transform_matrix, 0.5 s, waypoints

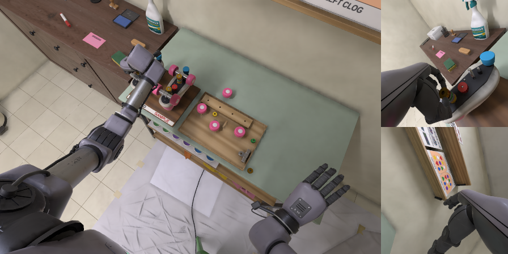R 444 -255 299, 75 -49 -44, 58 16 80, 96, tips 15 -12 123, 26 105 124, 5 106 125, -16 106 122, -40 102 103. L 530 522 158, -1 0 -100, -22 -98 0, 10, tips 15 -28 108, 22 -61 109, 5 -44 63, -12 -42 56, -28 -40 51. Base. Head 33 69. Camera 207 30 869, 30 20 -93, 54 -84 0
right matrix: 0.321 0.576 0.752 0.444 0.859 0.159 -0.487 -0.255 -0.400 0.802 -0.443 0.299; gripper: 0.096; thumb: 0.015 -0.012 0.123; index: 0.026 0.105 0.124; middle: 0.005 0.106 0.125; ring: -0.016 0.106 0.122; little: -0.040 0.102 0.103
left matrix: 0.975 -0.220 -0.006 0.530 -0.220 -0.975 -0.002 0.522 -0.005 0.004 -1.000 0.158; gripper: 0.010; thumb: 0.015 -0.028 0.108; index: 0.022 -0.061 0.109; middle: 0.005 -0.044 0.063; ring: -0.012 -0.042 0.056; little: -0.028 -0.040 0.051
base: 0.000 0.000 0.000
head: 0.575 1.201

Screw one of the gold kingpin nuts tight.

right matrix: 0.321 0.575 0.752 0.444 0.858 0.159 -0.488 -0.255 -0.401 0.802 -0.443 0.299
left matrix: 0.325 -0.946 -0.003 0.534 -0.946 -0.325 -0.003 0.522 0.002 0.004 -1.000 0.157; gripper: 0.000; thumb: 0.016 -0.035 0.106; index: 0.022 -0.054 0.106; middle: 0.005 -0.045 0.063; ring: -0.012 -0.042 0.055; little: -0.027 -0.039 0.052
head: 0.572 1.200
